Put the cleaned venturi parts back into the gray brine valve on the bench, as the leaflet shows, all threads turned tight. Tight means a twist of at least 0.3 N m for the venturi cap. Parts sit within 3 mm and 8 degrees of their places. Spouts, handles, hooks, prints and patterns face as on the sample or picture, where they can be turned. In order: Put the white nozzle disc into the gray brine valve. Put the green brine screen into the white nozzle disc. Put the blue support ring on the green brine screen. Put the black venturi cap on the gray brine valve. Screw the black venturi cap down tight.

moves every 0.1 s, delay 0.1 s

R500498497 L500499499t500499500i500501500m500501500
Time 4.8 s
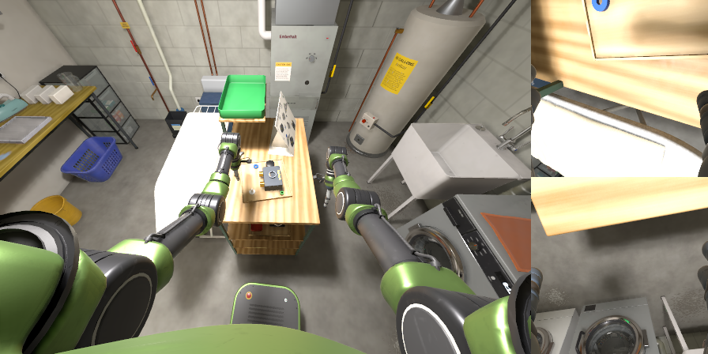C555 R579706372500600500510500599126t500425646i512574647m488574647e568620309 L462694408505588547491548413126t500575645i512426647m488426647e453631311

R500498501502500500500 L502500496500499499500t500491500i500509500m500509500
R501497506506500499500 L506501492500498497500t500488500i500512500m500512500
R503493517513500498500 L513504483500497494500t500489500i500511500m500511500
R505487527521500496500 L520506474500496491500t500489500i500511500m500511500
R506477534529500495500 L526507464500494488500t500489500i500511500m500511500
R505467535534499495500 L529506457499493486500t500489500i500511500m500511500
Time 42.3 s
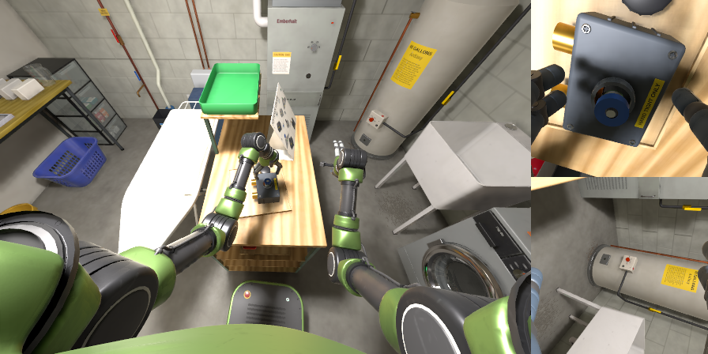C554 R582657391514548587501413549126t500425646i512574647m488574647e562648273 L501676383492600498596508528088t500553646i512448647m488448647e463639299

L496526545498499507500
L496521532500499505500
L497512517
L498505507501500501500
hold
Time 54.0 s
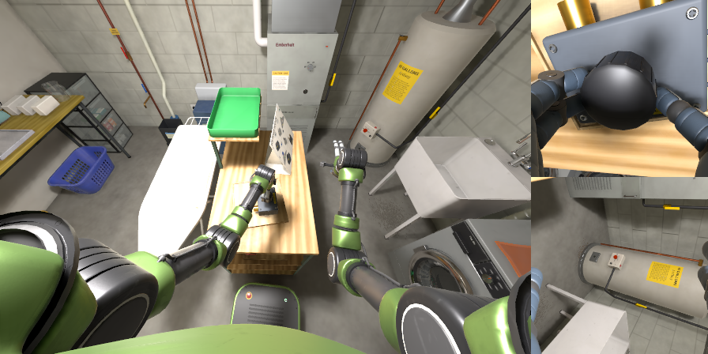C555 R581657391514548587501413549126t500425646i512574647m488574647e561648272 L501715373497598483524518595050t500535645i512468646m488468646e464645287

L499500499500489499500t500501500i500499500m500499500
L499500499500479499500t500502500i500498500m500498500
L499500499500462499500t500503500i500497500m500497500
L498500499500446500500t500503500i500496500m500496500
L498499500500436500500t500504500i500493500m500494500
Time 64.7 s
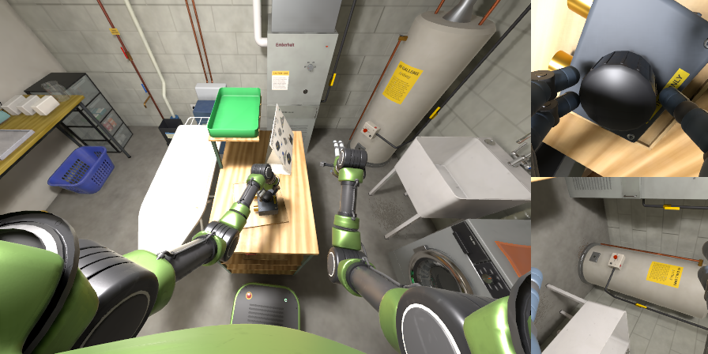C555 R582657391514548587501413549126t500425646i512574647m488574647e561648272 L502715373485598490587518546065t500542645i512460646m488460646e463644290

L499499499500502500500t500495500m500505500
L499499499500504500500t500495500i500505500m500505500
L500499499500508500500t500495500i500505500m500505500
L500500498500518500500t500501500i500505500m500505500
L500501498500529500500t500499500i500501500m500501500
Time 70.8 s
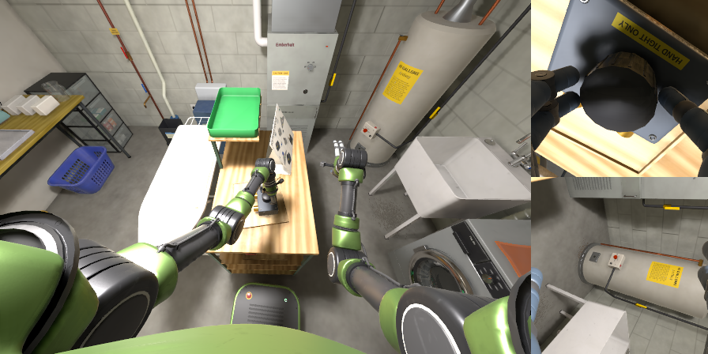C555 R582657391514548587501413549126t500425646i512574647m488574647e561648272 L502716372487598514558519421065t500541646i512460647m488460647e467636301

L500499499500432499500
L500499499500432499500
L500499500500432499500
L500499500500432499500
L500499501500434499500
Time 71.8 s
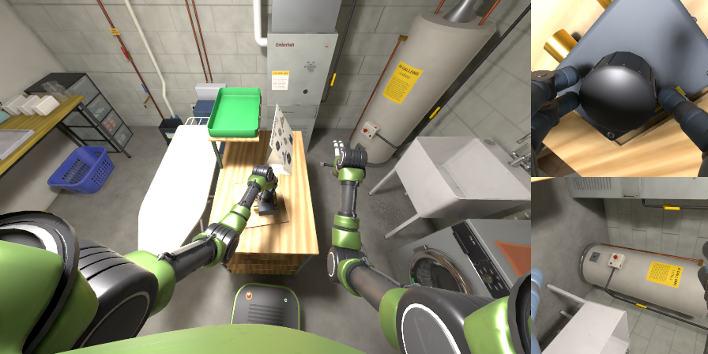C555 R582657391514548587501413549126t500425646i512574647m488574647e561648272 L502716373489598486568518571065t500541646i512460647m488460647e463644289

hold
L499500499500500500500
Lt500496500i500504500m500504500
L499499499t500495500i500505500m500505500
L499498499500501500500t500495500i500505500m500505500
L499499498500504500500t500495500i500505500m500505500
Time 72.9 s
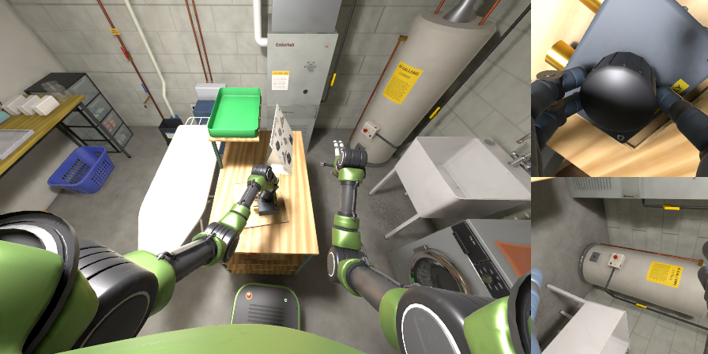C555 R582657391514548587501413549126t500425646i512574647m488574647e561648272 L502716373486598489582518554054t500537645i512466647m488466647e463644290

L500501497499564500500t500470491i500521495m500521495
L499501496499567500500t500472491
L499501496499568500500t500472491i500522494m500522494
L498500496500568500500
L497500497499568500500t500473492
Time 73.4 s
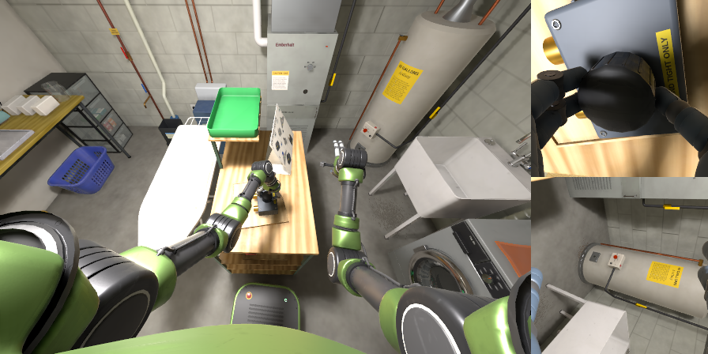C555 R581657391514548587501413549126t500425646i512574647m488574647e561648272 L502716372482598506591519463050t500534644i512467647m488467647e464640296

L497500497499568500500
L497500498499567500500
L497501498500567500500
L497501498500567501500
L497502499500568501500
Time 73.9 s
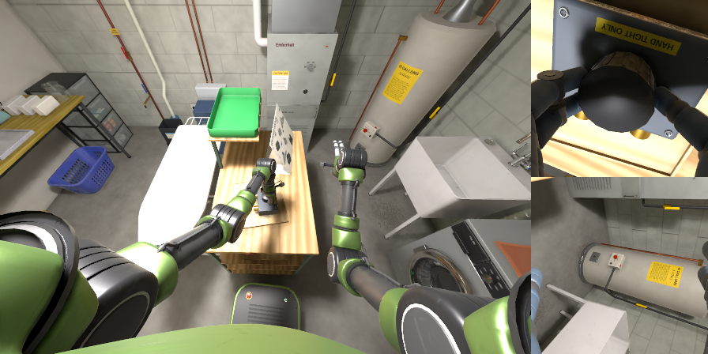C555 R581657391514548587501413549126t500425646i512574647m488574647e561648272 L501716372496598518516518403050t500534644i512467647m488467647e468635302

L497504499500568501500
L497505500500566501500
L497505499500558501500
L498505499500546501500
L498505499500528501500
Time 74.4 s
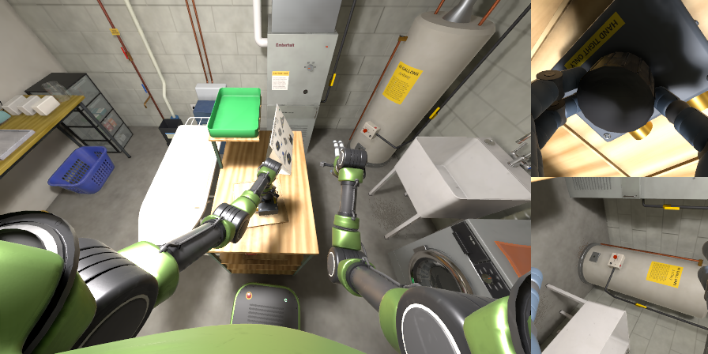C554 R582657391514548587501413548126t500425646i512574647m488574647e561648273 L501717373511598514435518427050t500534644i512467646m488467646e471635302

hold
hold
L499504498501502500500
hold
hold
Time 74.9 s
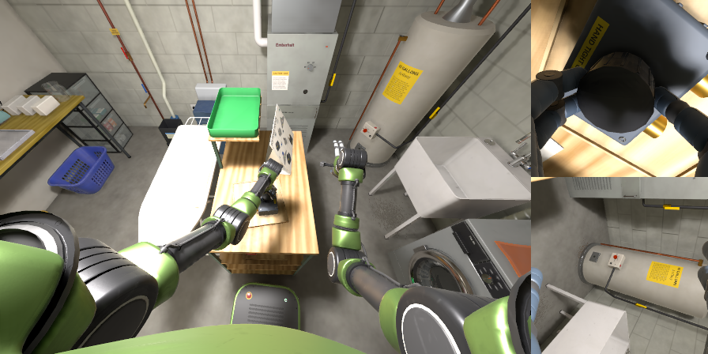C554 R582657391514548587501413549126t500425646i512574647m488574647e561648273 L501717373514598511418518445050t500533644i512467646m488466646e471635301

hold
L499505499501517500500
L499505499501534500500
L499505500501544501500
L499505500500542501500
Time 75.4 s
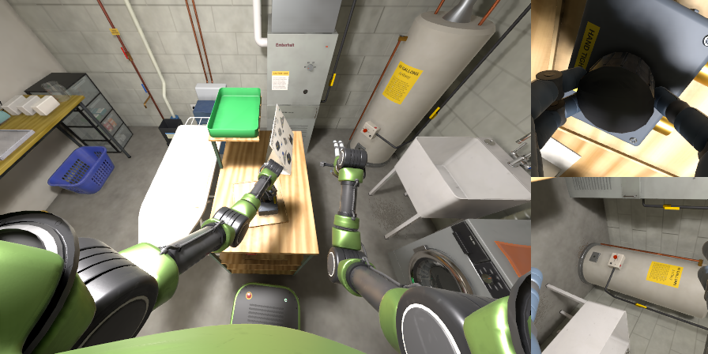C554 R582657391514548587501413548126t500425646i512574647m488574647e561648273 L501717373517598508408518465050t500533644i512466646m488466646e471636300

L499505499500529501500
L499505497500517500500t500474493i500525494
hold
hold
hold
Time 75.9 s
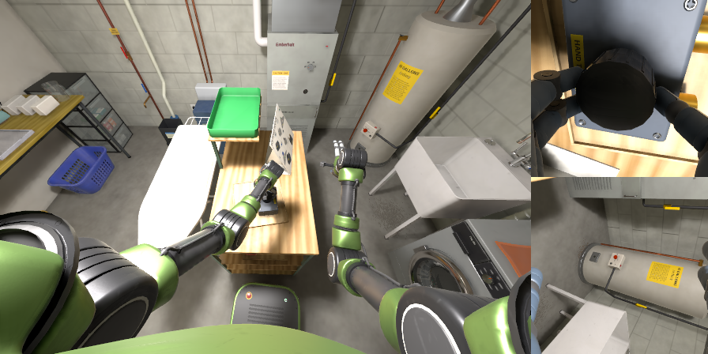C555 R581657391514548586501413549126t500425646i512574647m488574647e561648272 L501717373518598502402518493050t500533644i512465646m488468646e471638297

L499502497500502500500t500481496i500520496m500515497
L499501498500501500500t500493499i500507499m500505499
L499499499500501500500t500501500i500499500m500499500
L499496498t500502500i500498500m500498500
L499487498t500503500i500497500m500498500
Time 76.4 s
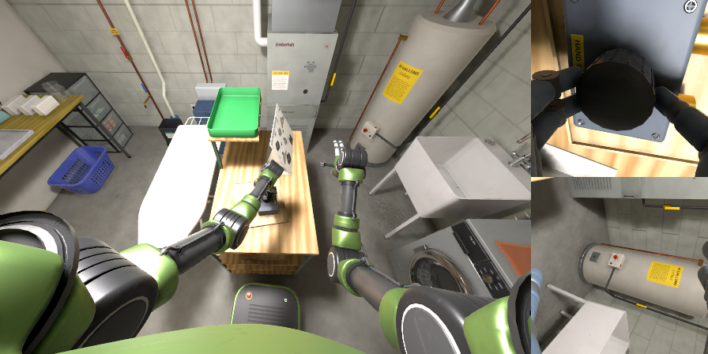C555 R581657391514548586501413549126t500425646i512574647m488574647e561648272 L501717373517598502402517492052t500534644i512464647m488467646e471637298

L499476498502501499500t500504500i500497500m500497500
L498464496504498498500t500512501i500489500m500487500
L496457492506495497500t500520501i500481500m500478500
L493455486508493496500t500520501
L492457484510492495500
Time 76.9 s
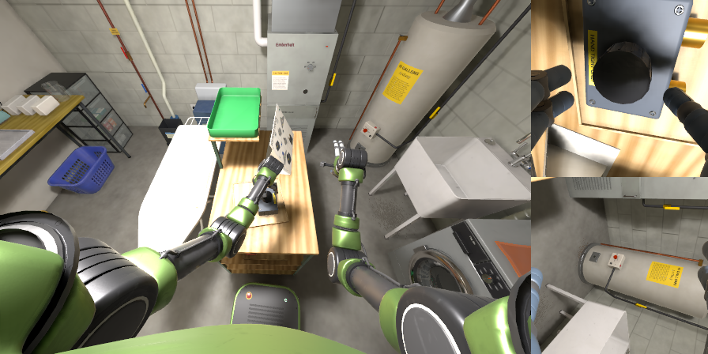C555 R582657391514548587501413549126t500425646i512574647m488574647e561648272 L500704372519598507402520490083t500550646i512449647m488450647e468641293

L493465484509492495500
L495475487507493496500i500498500m500499500
L497486492504495497500
hold
hold
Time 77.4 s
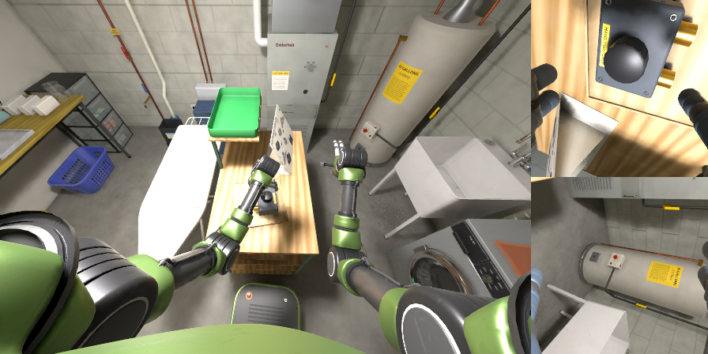C554 R582657391514548587501413549126t500425646i512574647m488574647e562648273 L498692367524595520405527483100t500559646i512442647m488442646e463648283

hold
hold
hold
hold
hold
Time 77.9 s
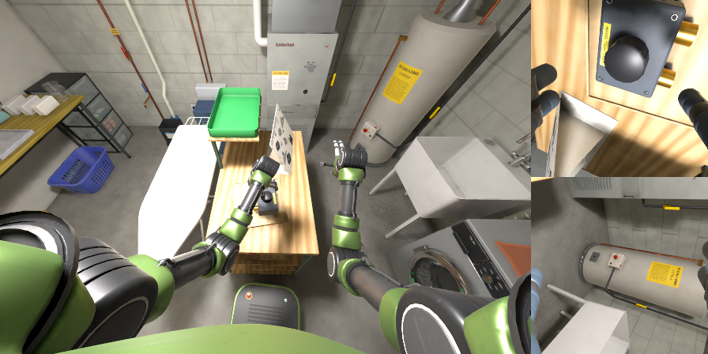C555 R582657391514548587501413549126t500425646i512574647m488574647e561648272 L498692367524595520405527483100t500559646i512442647m488442646e463648282

hold
hold
hold
hold
hold
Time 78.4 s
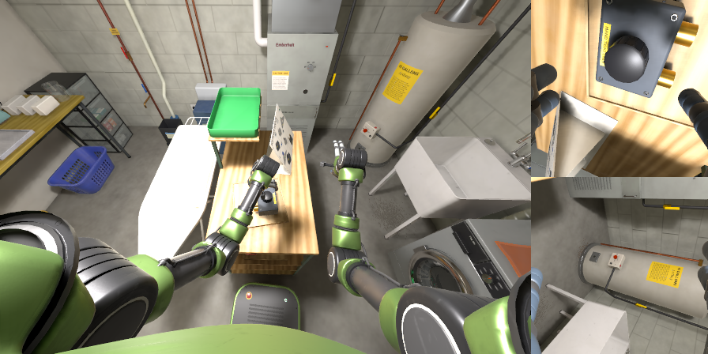C554 R582657391514548587501413549126t500425646i512574647m488574647e561648272 L498692367524595520405527483100t500559646i512442647m488442646e463648282

done
